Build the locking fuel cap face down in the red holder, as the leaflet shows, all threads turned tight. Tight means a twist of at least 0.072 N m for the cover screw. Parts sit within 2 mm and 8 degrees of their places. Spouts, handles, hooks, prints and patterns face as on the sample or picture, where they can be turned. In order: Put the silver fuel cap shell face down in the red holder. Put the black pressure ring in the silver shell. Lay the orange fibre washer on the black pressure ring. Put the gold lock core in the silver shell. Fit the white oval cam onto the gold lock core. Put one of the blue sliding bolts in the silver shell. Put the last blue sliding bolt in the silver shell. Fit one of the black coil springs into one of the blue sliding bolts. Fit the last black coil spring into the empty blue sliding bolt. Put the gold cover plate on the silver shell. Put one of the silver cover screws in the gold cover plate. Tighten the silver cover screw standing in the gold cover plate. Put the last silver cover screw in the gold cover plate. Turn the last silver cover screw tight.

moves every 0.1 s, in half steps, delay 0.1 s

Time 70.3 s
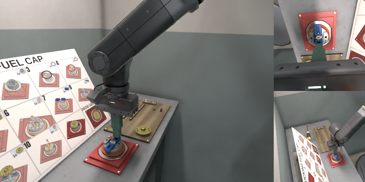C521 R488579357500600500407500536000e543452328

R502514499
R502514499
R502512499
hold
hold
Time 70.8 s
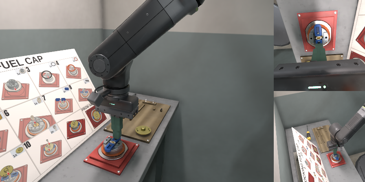C521 R488580357500600500407500536000e543452328

R502504499
R503496501
R503480503
R508464510
R529464536
R550476567500502500500
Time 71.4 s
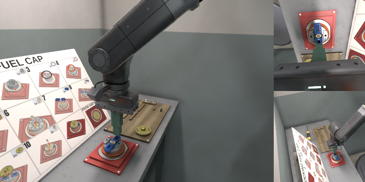C521 R488576358500600500407500536000e545450328

R558488583
R559494584500502500512
R561496584
R561498584
R561500584
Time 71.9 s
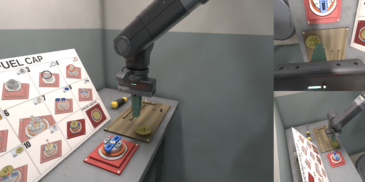C521 R503573380500600500407500538000e553447339

R559500584500502500500
R559500584
R561502584
R557510581
R552516574502502499500
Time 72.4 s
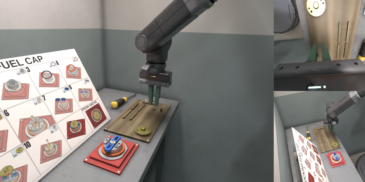C521 R519573403500600499408500539012e560448353

R537526550
R518530523
R505518507
hold
hold
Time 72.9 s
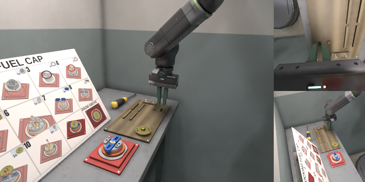C521 R527580415500600500408500539012e561452362

R501498497
hold
hold
hold
R500498496
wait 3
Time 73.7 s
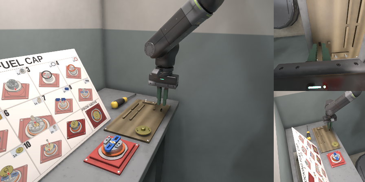C521 R527580415500600500408500539012e561452362

R500514500500496500500
R500528500500492500500
R502530499
R504522499
R502510499
hold
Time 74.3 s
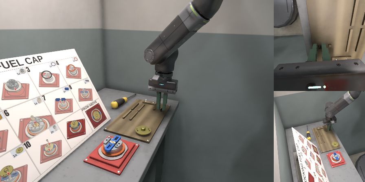C521 R527585415500600500407500536012e558455364

R501500497
R501500497500500500494
hold
hold
hold
hold
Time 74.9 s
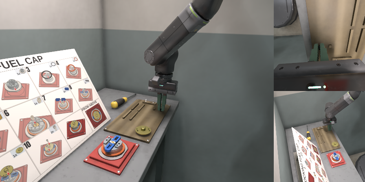C521 R527586415500600500407500536005e558456364

hold
hold
hold
R499482496
R496462489
R479450463
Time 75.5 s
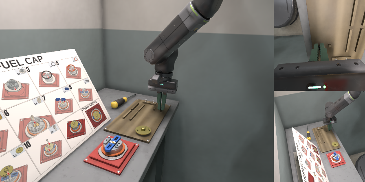C521 R527584415500600500407500536005e558455364

R463452437
R452466420
R445482414
R444492412
R446496411
